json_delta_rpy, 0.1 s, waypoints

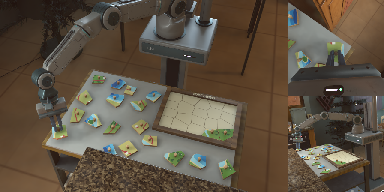R 739 -281 848, 24 20 -95, 64 -77 0, 11. Base. Camera 1380 306 1864, -66 -22 -72, -32 95 0

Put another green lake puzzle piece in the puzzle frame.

{"arm": {"position": {"x": -41.3, "y": 113.6, "z": 20.0}, "rotation": {"roll": 0.0, "pitch": -0.4, "yaw": -26.7}, "grip": 0.00}, "base": {"forward": 0.1, "left": 0.0, "turn_left": 0.0}}
